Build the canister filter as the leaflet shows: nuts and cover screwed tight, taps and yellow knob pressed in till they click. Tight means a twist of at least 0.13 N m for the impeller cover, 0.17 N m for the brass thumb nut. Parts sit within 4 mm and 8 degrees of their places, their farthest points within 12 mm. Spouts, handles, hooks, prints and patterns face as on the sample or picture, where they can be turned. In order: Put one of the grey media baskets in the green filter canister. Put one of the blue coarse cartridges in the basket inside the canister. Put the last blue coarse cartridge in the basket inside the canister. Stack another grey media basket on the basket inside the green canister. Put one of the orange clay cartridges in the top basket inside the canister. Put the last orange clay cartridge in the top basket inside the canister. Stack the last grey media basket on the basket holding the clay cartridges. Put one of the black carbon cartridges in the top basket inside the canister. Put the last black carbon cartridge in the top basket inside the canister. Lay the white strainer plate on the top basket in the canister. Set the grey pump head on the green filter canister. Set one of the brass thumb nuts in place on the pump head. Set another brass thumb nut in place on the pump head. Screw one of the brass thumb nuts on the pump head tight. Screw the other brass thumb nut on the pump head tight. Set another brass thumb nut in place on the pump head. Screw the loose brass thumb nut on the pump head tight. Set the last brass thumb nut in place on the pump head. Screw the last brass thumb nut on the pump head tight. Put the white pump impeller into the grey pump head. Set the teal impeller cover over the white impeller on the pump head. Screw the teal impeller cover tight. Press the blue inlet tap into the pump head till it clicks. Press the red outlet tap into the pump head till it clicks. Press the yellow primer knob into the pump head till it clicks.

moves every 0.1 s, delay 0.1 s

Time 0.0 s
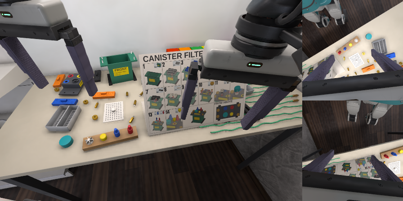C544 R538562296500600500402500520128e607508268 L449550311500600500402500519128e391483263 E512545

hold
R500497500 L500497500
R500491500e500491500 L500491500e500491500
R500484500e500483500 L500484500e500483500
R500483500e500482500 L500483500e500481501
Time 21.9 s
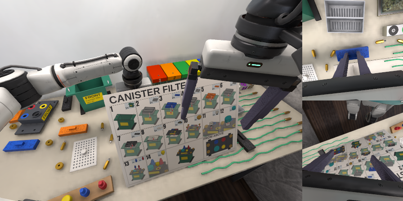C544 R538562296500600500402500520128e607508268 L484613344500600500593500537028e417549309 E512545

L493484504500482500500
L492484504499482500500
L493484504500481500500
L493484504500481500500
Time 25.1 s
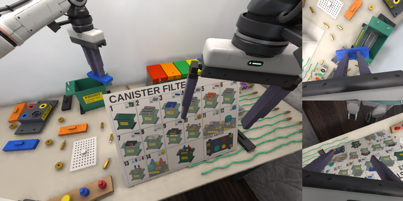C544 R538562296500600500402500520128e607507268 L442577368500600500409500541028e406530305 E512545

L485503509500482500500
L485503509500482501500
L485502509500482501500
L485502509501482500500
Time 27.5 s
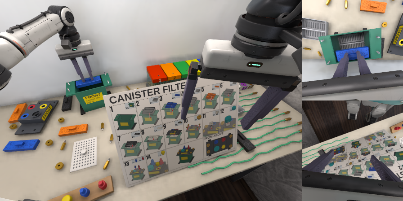C544 R538562296500600500402500520128e607508268 L422598380500600500410500457028e409539306 E512545

L501531500
L500526500
L500519500
L500514500
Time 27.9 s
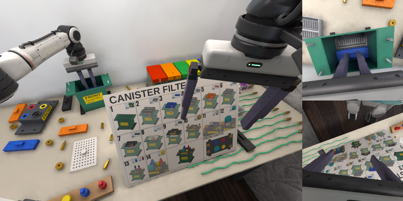C544 R538562296500600500402500520128e607508268 L422612380500600500410500457028e409544306 E512545

L500514500
L500516500
L500515500
L500511500
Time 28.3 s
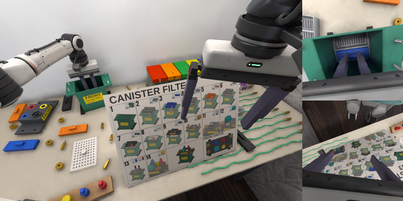C544 R538562296500600500402500520128e607508268 L422618380500600500409500458028e409547306 E512545

hold
L500501500
hold
hold
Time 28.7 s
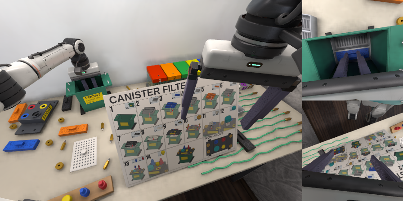C544 R538562296500600500402500520128e607508268 L423620380500600500410500457028e410548306 E512545

R500493500 L500500500500500500512
R500486500
R500479500
R500476500
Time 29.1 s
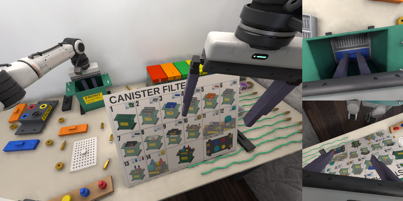C544 R538557296500600500402500520128e606506268 L423620380500600500410500457034e410547306 E512545

R500480500
R500487500 L500498500
R500494500 L500490500
L500480500
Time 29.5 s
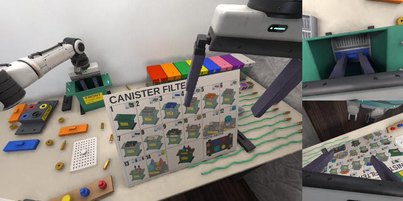C544 R538550296500600500402500520128e605503267 L423618380500600500409500458040e409547306 E512545

R500500500 L500468500
L500460500
L500457500e498478500
L500458499
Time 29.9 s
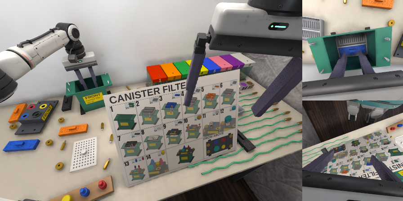C544 R538550296500600500402500520128e604503267 L422602380500600500410500457040e408539306 E512545

L499458497500502500500
L498461492500505500506
L493471476499510500500
L488482460499515500500
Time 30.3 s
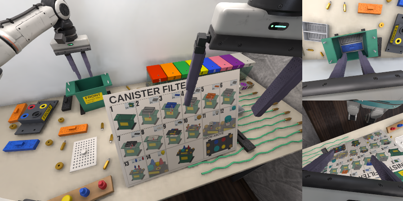C544 R538550296500600500402500520128e604503267 L421585375500600500406500465040e402533303 E512545

L485490453500517500500
L486495451499518500500e458503465
L487502451499518499500e462501464
L487510453499518499500
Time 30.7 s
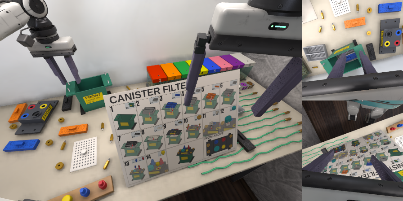C544 R538550296500600500402500520128e604503267 L415583354500600501400500491046e383535288 E512545

L488524460498518500500
L491536469498518500500
L495543479499517499500
L497543487499516499500
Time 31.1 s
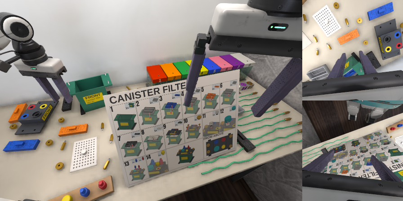C544 R538550296500600500402500520128e605503268 L411596340500600501402500518046e374538275 E512545

L499533494499512500500
L500521498500507500500
L500511499500504500500
hold
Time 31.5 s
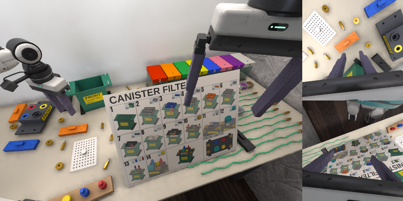C544 R538550296500600500402500520128e605503267 L411607338500600500405500531046e373540273 E512545

hold
hold
B501500504
B504500515
B508500531
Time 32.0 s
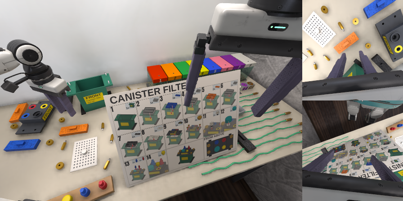C544 R538550296500600500402500520128e604503268 L411607338500600500405500531046e373540273 E512545

R499500501 L498501500 B513501547
B516501558
L499501500500499500500 B518501565
R499500500 B519501568
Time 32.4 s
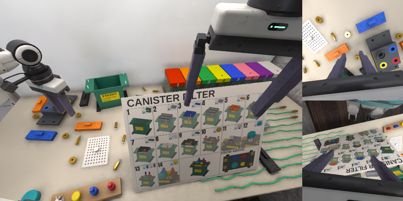C544 R538550296500600500402500520128e604503268 L410607338500600500405500530046e373540273 E512545

B518501566
L499500500 B516501560
B514501549
R501500499 L501499500 B510500536
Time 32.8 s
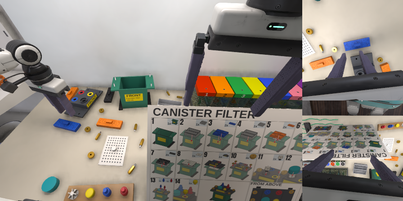C544 R538550296500600499402500520128e604503268 L410607338500600500405500530046e373540272 E512545

B505500520
R501500499501500500500
R501500499 L501499500500501500500
hold
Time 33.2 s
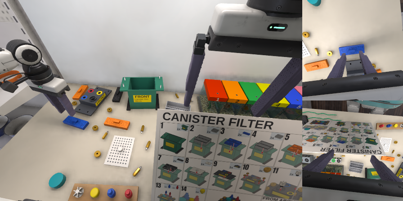C544 R538550296500600500402500520128e605503268 L411607338500600500405500531046e373540273 E512545

L500500500500500500500
hold
L500500500
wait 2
L501509501
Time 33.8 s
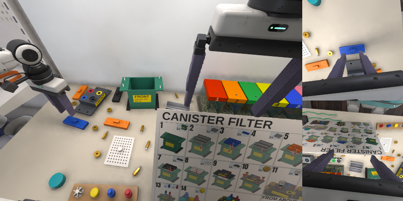C544 R538550296500600500402500520128e605503267 L411607338500600500405500531046e373540273 E512545

L501517501
L501518501
L501514501
L501508501
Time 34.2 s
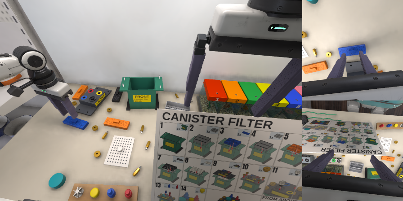C544 R538550296500600500402500520128e605503267 L411613338500600500405500531046e374542274 E512545

hold
hold
hold
L500506499
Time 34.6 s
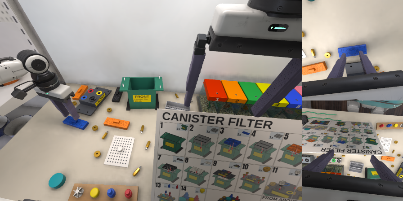C544 R538550296500600500402500520128e605503267 L411615339500600500405500531046e374542274 E512545

L500512499
L500515499500501500500
L500514500
L500511500
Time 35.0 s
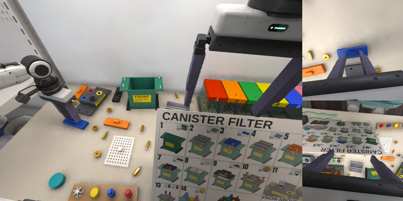C544 R538550296500600500402500520128e605503267 L411621338500600500405500532046e374543274 E512545

L500508500
L500505500
hold
hold
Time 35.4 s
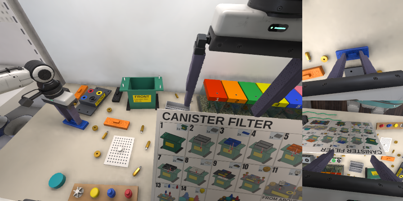C544 R538550296500600500402500520128e605503267 L411623338500600500405500532046e374544274 E512545

L500500500500500500478
hold
hold
hold
hold
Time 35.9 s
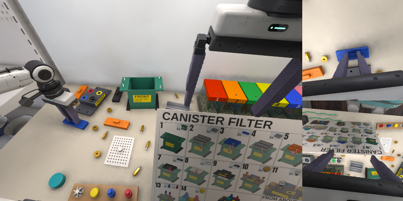C544 R538550296500600500402500520128e605503267 L411623338500600500405500532028e374544274 E512545

hold
R510499501500503501460 L500492500500500500495
R522499502501507502460 L502483500500499500500
R536498502502511503460 L508473500500498500500
R545497503502514503500 L515466501500497500500
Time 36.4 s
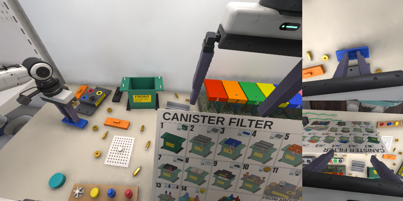C544 R545550297498600501404497527117e612506262 L412618338500600500405500530028e374542274 E512545

R550497503501515501460e528504467 L525464502500496500500
R552498502500514500460e524499465 L533465503500495500500
R552498500500514499463e521503468 L537467504500495500500
R552499500500514499500 L540470505499495500500
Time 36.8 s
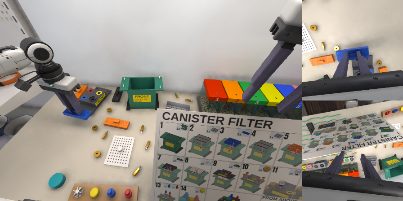C544 R567549298496600503412495547038e624508248 L424602340500600501403500524028e379541281 E512545

R552500500500513499500 L541472508499495500500e524492530
R552502500500513499500 L542474510500495500500e527492529
R551505498500514499500 L542475511500495500500e530492529
R551510497499514499500 L542477513500495500500
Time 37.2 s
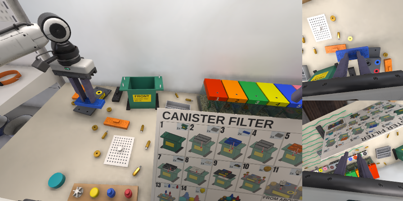C544 R590550298497600504424495564030e630514237 L442590343500600500401500517028e391538295 E512545

R550515496499513499500 L542479516500495500500
R548517496499513499500 L543480518501496500500e538487524
R546522495498514499500 L543484519501496500500e538482520
R543527494498514499500 L543488522501495499500e542484519
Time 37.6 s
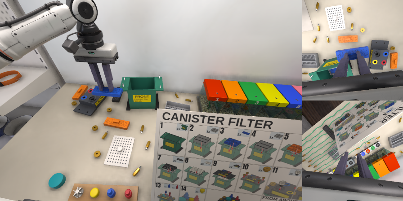C544 R611556296498600503439497579030e634520229 L461581351499600500400499510028e408532306 E512545

R542534494498514498500 L543496525501495499500e545492517
R541547493497514499500 L544503527501495500500e547496514
R534541497499514500500 L540508527501495500500
R528539498500513500500 L532511526501496500500
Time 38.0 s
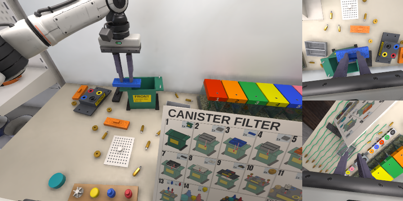C544 R629571294499600499457500590030e636526222 L480579362499600500400499502028e429529312 E512545

R527541499501513499500 L523511520501497500500
R527544500501514499500 L515507513
R525545500500514500500 L507504507
R522545499500514500500
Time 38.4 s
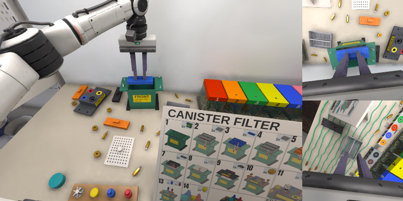C544 R641591294499600500477500597030e637531220 L489583369499600500400499498028e441529314 E512545

R518544500501514499500
R514542500501513499500
R509533500501509500500
R503521500500505500500
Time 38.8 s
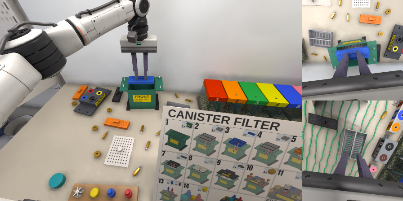C544 R649610294500600500497500600030e637535220 L489584370499600500400499498028e441529314 E512545

R500510500500503500500
hold
hold
hold
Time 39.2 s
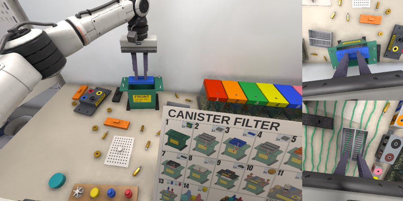C544 R649614294499600500501500600030e637535221 L489584369500600500400500498028e441529314 E512545

L500511500
L501524500
L500532500
L500535501500499499500
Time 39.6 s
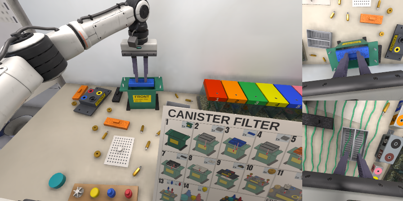C544 R649614294499600500501500600030e637535220 L489592369499600500400499498028e440534314 E512545

L500537500
L500536500e499516500
L500531500e500512500
L500525500e500510500
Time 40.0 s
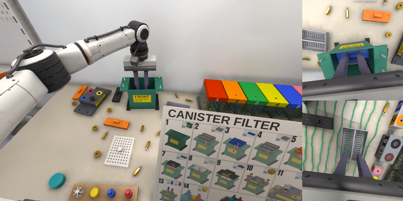C544 R649614294499600500501500600030e637535221 L489607370500600500400500497028e439542313 E512545

L500519500
L500514500
L500514500
L500517500
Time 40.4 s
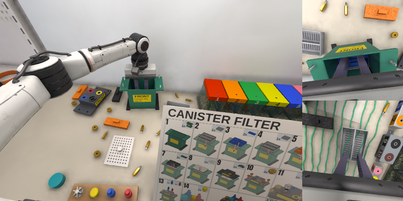C544 R649613294500600500501500600030e637535220 L489614370500600500400500497028e439545313 E512545

L500515500
L500510500
L500505500
hold
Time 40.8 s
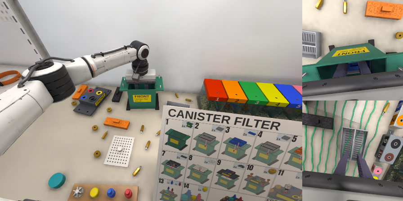C544 R649613294499600500501500600030e637535220 L489620370500600500400500497028e440547313 E512545

hold
E493500
E473501
E444503
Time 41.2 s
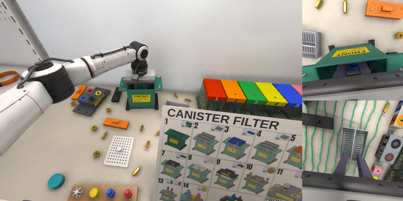C544 R647613299499600500497500600030e637535225 L484620369500600500400500494028e437547311 E510545

E411505
E383506
E363507
E353507
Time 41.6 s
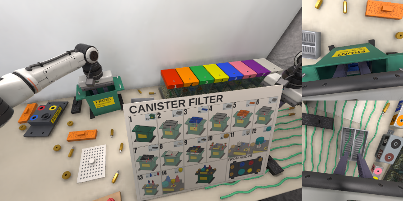C546 R591613363500600500447500585030e620534296 L415619341500600500417500444028e404546267 E479547

E354507
E366507
E388506
E418504
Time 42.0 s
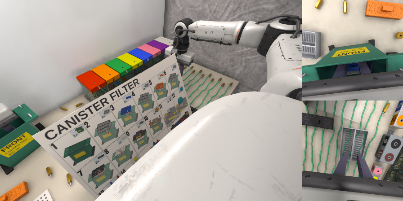C548 R513612390500600499412500547030e572534346 L372619284500600500456500410028e399546214 E449548

hold
hold
hold
hold
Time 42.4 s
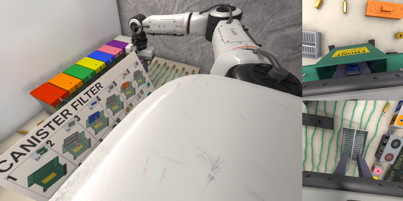C548 R487612390500600499405500532030e553534356 L365618262500600500471500404028e403546198 E440549

hold
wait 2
R501508499501500500500 L500501500500500500512
R502516498
R502518499e499501501
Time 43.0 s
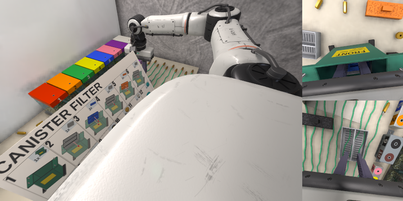C548 R487615390500600500405500532030e553534356 L365618262500600500471500404032e403546198 E440549

R501516500e498500501
R500514500e497500501
R500512499500500500470 L500499500
R499507500 L500492500
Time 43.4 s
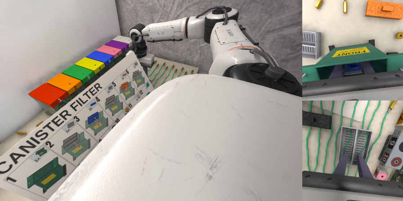C548 R487622390500600500405500532030e552535356 L365619262500600500471500404040e403546198 E440549

R500502500 L500483500
L500473500
L500466500
L500462500
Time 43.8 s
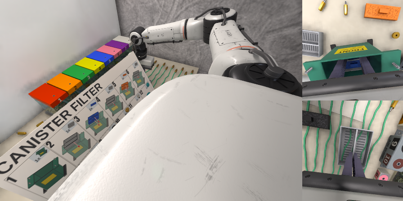C548 R487623390500600500405500532004e551535356 L365610262500600500471500404040e402541197 E440549

L500463500
R500500500 L500464500
L500467500
Re500499500 L500475500e501484503
